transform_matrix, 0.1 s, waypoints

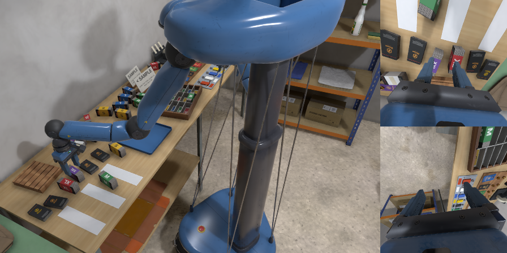R 396 -331 217, 30 -11 -95, 78 60 18, 94. L 373 632 104, 0 -1 -100, -48 88 -1, 46. Base. Camera -653 747 1040, 62 -46 -63, -62 -78 -3
right matrix: -0.552 0.777 0.303 0.396 0.790 0.604 -0.108 -0.331 -0.267 0.180 -0.947 0.217; gripper: 0.094
left matrix: -0.877 -0.480 0.000 0.373 -0.480 0.877 -0.006 0.632 0.002 -0.005 -1.000 0.104; gripper: 0.046
base: 0.000 0.000 0.000

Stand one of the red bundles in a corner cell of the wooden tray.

right matrix: -0.552 0.777 0.303 0.395 0.790 0.603 -0.109 -0.331 -0.267 0.179 -0.947 0.217
left matrix: -0.898 -0.440 0.004 0.365 -0.440 0.898 0.005 0.666 -0.006 0.003 -1.000 0.092
